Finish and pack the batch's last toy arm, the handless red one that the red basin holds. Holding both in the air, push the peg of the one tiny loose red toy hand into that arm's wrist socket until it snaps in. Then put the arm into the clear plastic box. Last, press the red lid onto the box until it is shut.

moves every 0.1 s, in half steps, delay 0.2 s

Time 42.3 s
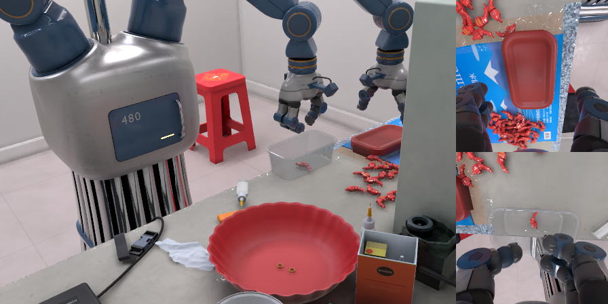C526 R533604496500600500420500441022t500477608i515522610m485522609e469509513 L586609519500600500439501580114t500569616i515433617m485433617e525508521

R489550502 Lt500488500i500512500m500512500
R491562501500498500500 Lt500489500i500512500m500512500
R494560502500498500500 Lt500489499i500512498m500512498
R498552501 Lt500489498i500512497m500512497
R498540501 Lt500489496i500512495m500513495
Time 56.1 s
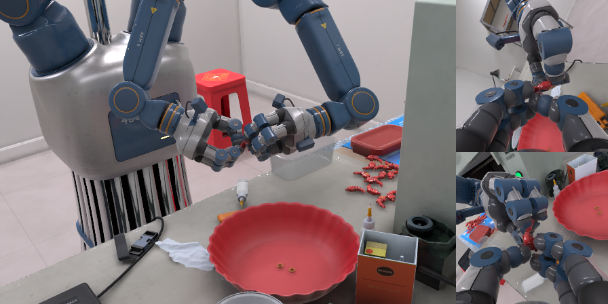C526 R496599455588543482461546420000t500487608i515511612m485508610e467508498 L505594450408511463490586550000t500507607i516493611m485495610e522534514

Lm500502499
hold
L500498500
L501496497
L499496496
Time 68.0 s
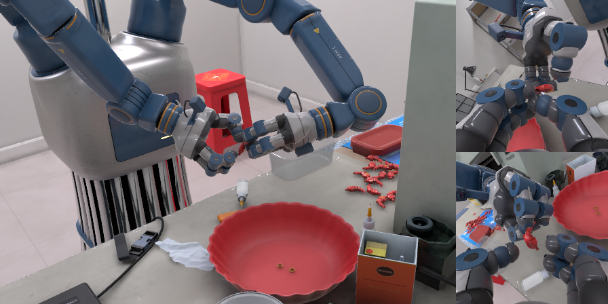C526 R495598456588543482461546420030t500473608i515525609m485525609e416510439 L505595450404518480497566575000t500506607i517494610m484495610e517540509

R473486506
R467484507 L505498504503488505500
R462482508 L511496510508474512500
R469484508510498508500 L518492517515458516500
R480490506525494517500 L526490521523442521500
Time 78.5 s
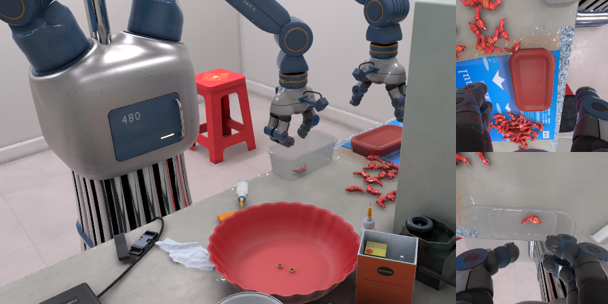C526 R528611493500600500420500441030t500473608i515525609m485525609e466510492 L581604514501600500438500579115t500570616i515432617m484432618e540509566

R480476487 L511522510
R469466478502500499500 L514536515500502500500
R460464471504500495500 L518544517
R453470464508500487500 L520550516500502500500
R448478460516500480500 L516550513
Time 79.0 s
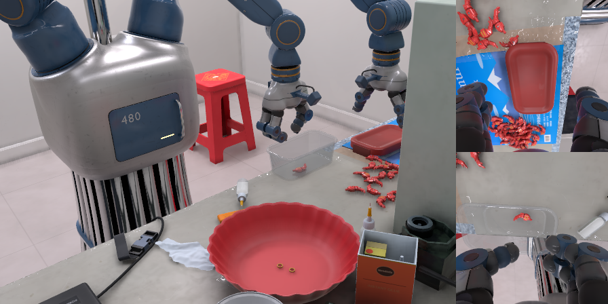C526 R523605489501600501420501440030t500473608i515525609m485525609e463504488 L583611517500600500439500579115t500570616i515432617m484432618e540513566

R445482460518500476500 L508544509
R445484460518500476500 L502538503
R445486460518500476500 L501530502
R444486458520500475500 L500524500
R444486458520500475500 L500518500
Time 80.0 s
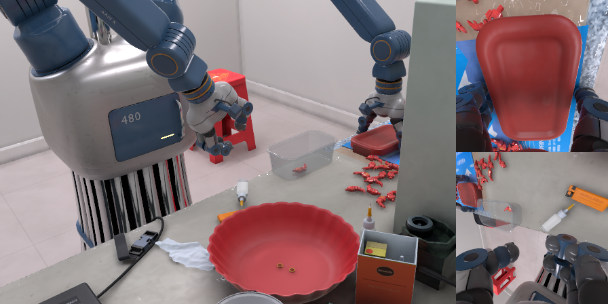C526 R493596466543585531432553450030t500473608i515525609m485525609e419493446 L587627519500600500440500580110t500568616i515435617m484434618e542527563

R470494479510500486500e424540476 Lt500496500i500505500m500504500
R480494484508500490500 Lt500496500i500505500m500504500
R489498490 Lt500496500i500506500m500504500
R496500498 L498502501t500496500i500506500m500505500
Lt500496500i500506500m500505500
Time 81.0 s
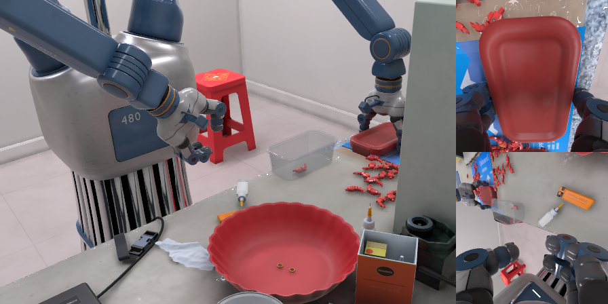C526 R484594459554574540440567456030t500473608i515525609m485525609e393506434 L586625519501600500439500580097t500562616i515442617m484442617e542526563

L498442501t500480500i500516500m500514501
L500450500i500517500m500515501
L502462499
L500474500
L497486499
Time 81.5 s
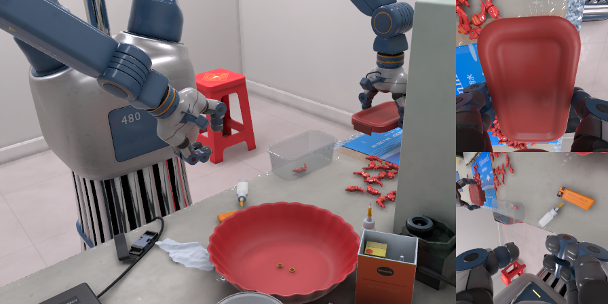C526 R484594459554574540440567456030t500473608i515525609m485525609e393506434 L587610519501600500439500580092t500557616i515443617m485442617e541516566

hold
hold
hold
L487498494501500502500
L469494489
L452490481504502502500
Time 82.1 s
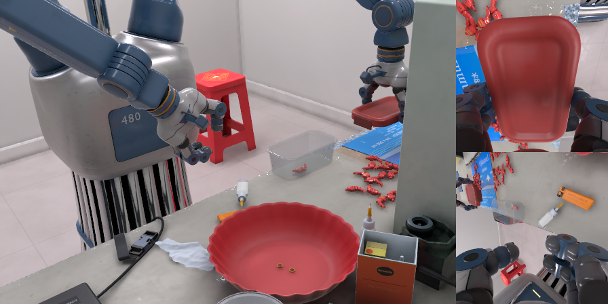C526 R484594459554574540440567456030t500473608i515525609m485525609e393506434 L586608519500600500440500580092t500557616i515443617m485442617e541513567

L440488477505502504500e496478493
L434488476506500506500
L433488474506500506500
L434488472504500507500
L433488474503500505500
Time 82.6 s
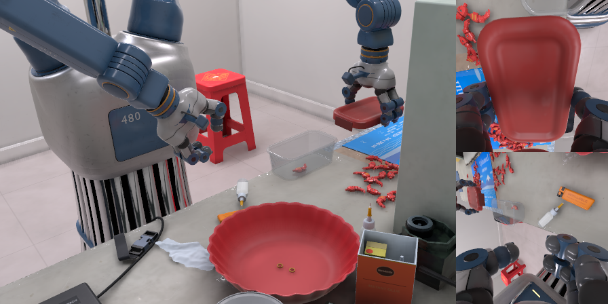C526 R484594459554574540440567456030t500473608i515525609m485525609e393506434 L573606514497600504440495580092t500557616i515443617m485442617e539507565

L434488476505502504500
L433490475506502506500
L436492472506500506500
L437494470503500505500e495496477
L438504467e497504473
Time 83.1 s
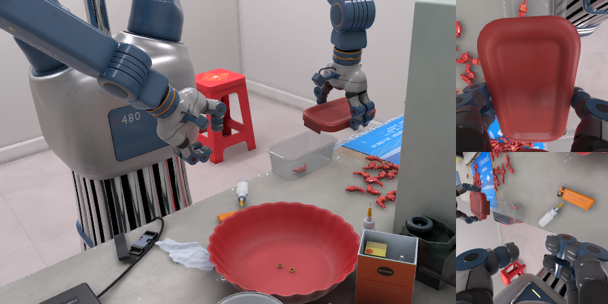C526 R484594459554574540440567456030t500473608i515525609m485525609e393506434 L554603506493599508441489580092t500557616i515443617m485442617e537501558

L443512463e496506464
L451512465e497510466
L458514472
L476516485
L491518494
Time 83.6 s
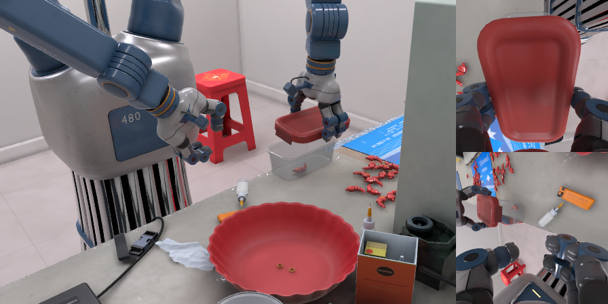C526 R484594459554574540440567456030t500473608i515525609m485525609e393506434 L538604496491599510441486580092t500557616i515443617m485442617e536501550

L499520498
L501522502
L501518502
L498514501
L491508501
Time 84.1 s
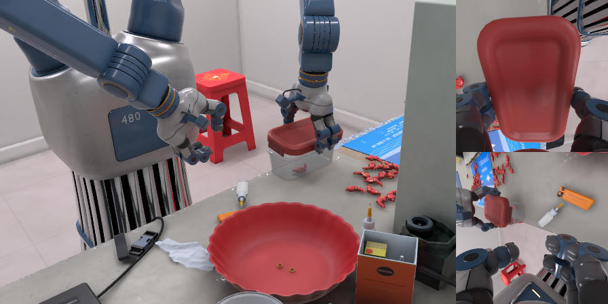C526 R484594459554574540440567456030t500473608i515525609m485525609e393506434 L535610494490599510441486580092t500557616i515443617m485442617e536505547

L487502502
L485500503
L486500504
L491502504498500494500
L492504503496500491500
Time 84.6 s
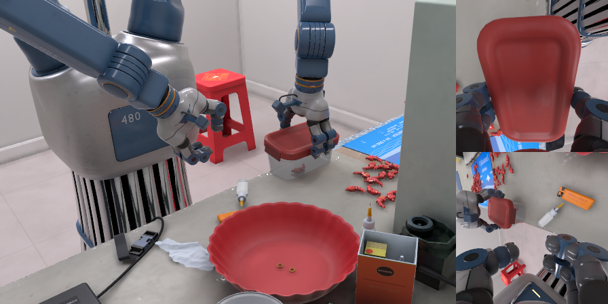C526 R484594459554574540440567456030t500473608i515525609m485525609e393506434 L533612494490599510441486580092t500557616i515443617m485442617e536506546

L494506502493502490500
L497508502492502488500
L498506501493500490500
L498506501495500492500
L500508500496500493500
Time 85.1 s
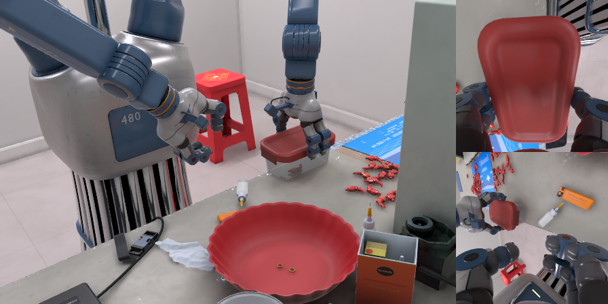C526 R484594459554574540440567456030t500473608i515525609m485525609e393506434 L531614495499600506441495581092t500557616i515443617m485442617e535503544

L501506502
L507504500
L513502498500500500500
L514502496i499518501m500515501
L512502497
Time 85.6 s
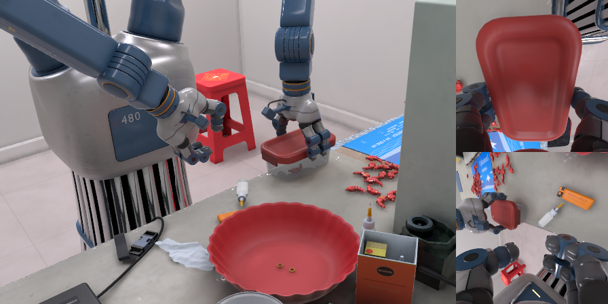C526 R484594459554574540440567456030t500473608i515525609m485525609e393506434 L531615495504600502441500581092t500557616i516443617m485442617e534502543

hold
hold
L503502501
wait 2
Lt500487501i499513501m500511501
Lt500496501i500505501m500504501
Lt500501500i500499500m500499500
Lt500501500
Lt500501500i500498500m500498500
Lt500502500i500498500m500498500
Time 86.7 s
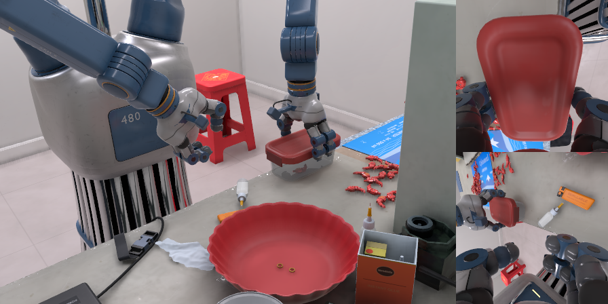C526 R484594459554574540440567456030t500473608i515525609m485525609e393506434 L534615494504600502441500581094t500558616i516442617m485442617e534502544

Lt500506500i500494500m500494500
Lt500506500
Lt500505500i499497500m500497500
Lt500502500
Lm500501500
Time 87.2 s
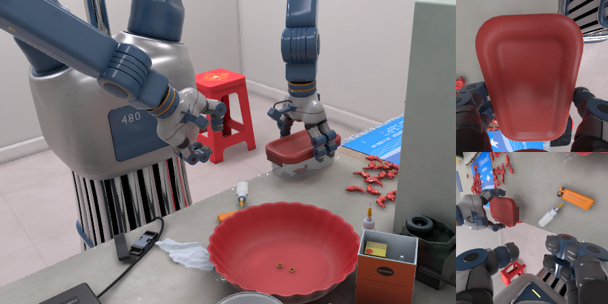C526 R484594459554574540440567456030t500473608i515525609m485525609e393506434 L534615494504600502441500581105t500564616i516437617m485436617e534503544

Lt500499500
L500498500
L500488500
L498476501
L498468501e497480514
L498466501t500496500i500503500m500503500e498482516
L500478500t500491500i500509500m500509500
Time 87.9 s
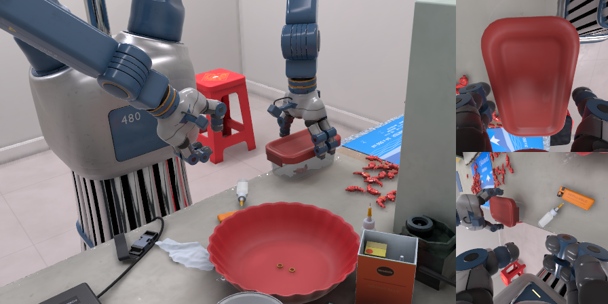C526 R484594459554574540440567456030t500473608i515525609m485525609e393506434 L534613494504600502441500581106t500565616i515437617m485436617e534501544

Lt500487500i500513500m500512500
L500498500498500501500t500488500i500512500m500512500
Lt500488499i500512499m500512499
L499500503499500503500t500489497i500512497m500512497
L501500502499500503500t500496500i500503500m500503500
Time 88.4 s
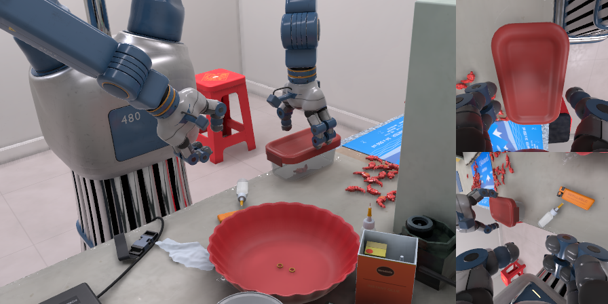C526 R484594459554574540440567456030t500473608i515525609m485525609e393506434 L534608494503600502441500581085t500554616i515447617m485446617e534498547

L501500502498500501500t500488498i500509499m500509500
L501500502497500502500t500497499i500502499m500503499
Lt500493499i500507499m500507499
Lt500501499i500500499m500500499
Lt500499500i500501500m499500500
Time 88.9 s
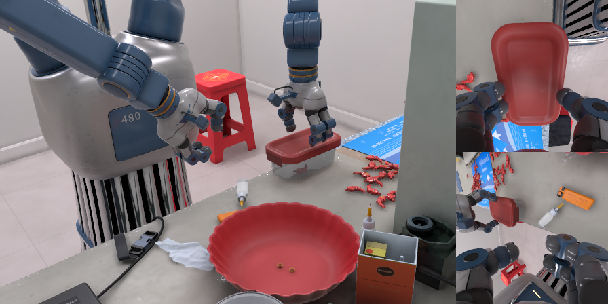C526 R484594459554574540440567456030t500473608i515525609m485525609e393506434 L534608494501600500441500581062t500542614i515458616m485457616e534498548

L498500501t500495498i500504499m500504499
L498506501t500501500i500499500m500499500
L498510501498500501500t500498499i500502499m500502499
L500514500t500504500i500498499m500498499
L501516502
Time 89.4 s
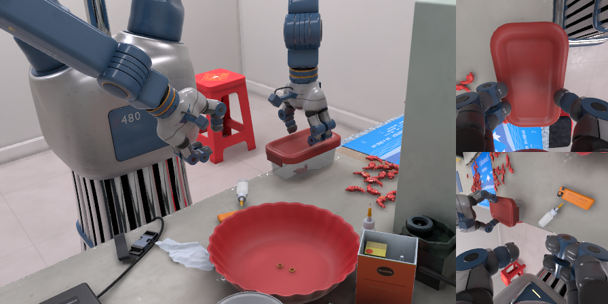C526 R484594459554574540440567456030t500473608i515525609m485525609e393506434 L534609495501600500441501581056t500539613i515460615m485460615e534499548

L500516500t500504500
L499520503
L499524503500500500500t500504501
L499528503t500504502i500498501
L499530503t500505502m500498501
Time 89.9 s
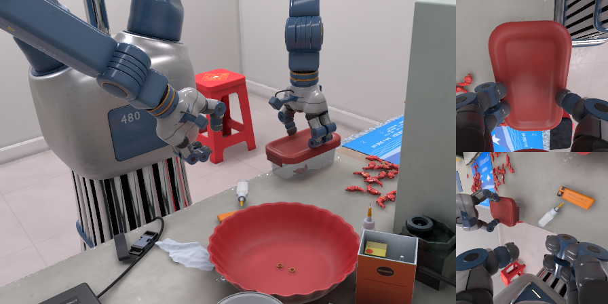C526 R483594459554574540440567456030t500473608i515525609m485525609e393506434 L534611494500600500441500581058t500541611i515460613m485460614e535500548

Lm500497501
Lt500505503i500497502
Li501496502m500496501
Lt500506503
Li501495502m500495501
hold
Lt500507503i501494502m500495502
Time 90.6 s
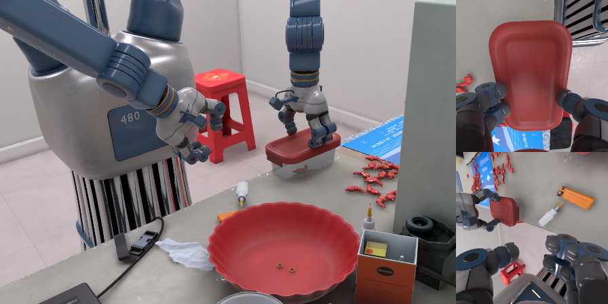C526 R483594459554574540440567456030t500473608i515525609m485525609e393506434 L534611494500600500441499581058t500541612i515460613m485460613e535501547

L498532504m500494502
L498536504t500508503
L498540504i501493502
Lt500509504m500493502
hold
Lt500510504i501492503
Lt500511503m500492502
L499538503
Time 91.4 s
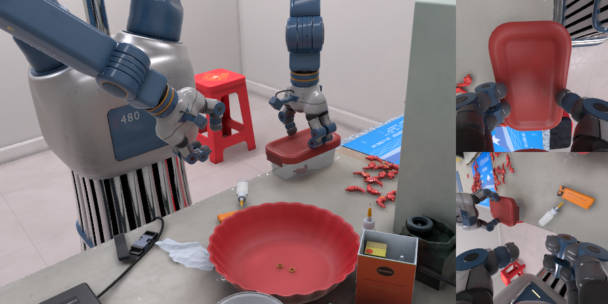C526 R483594459554574539440567456030t500473608i515525609m485525609e393506434 L534610494500600501441499581058t500541612i515460614m485460614e535501547

L499520503t500512502i501491502
L501494504m500491501
L507456507t500512501
L514418510t500501499i501496500m500498499e486444538
L515414516t500494498i500503499m500504499e486448545
L522430519t500492498i500506498
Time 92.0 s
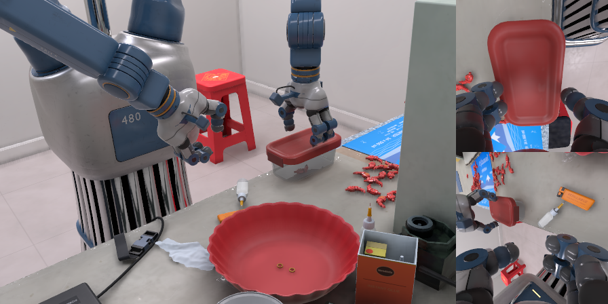C526 R484594459554574540440567456030t500473608i515525609m485525609e393506434 L535606495500600501441499581074t500550615i516453616m485454615e534497549

L522450515m500505500
L514466510i499504499m500503500
L506482506
Lt500499500
hold
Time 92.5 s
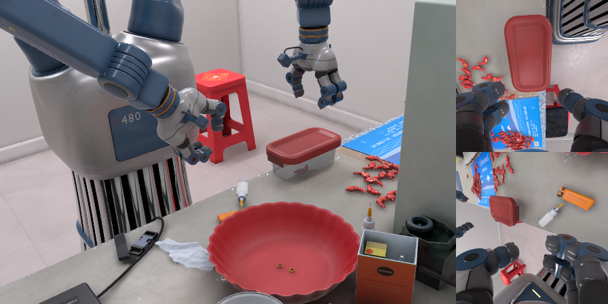C526 R484594459554574540440567456030t500473608i515525609m485525609e393506434 L540589499500600500441500581064t500544613i516458614m485458614e530486559

hold
hold
hold
hold
hold
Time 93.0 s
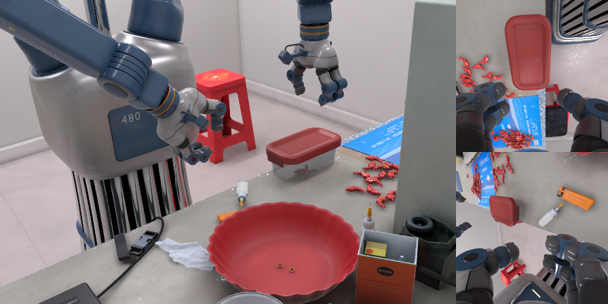C526 R484594459554574540440567456030t500473608i515525609m485525609e393506434 L540588499500600500441500581062t500543613i515458614m485458614e530486559

hold
hold
hold
hold
hold
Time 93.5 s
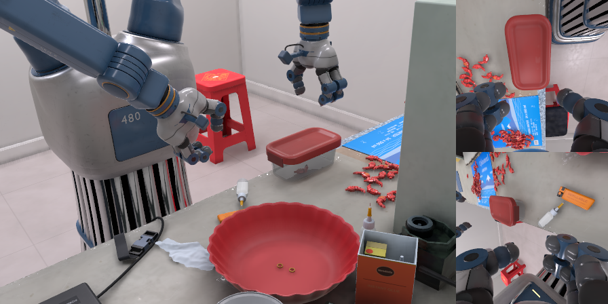C526 R484594459554574540440567456030t500473608i515525609m485525609e393506434 L540588499500600500441500581062t500543613i515458614m485458614e530486559

done
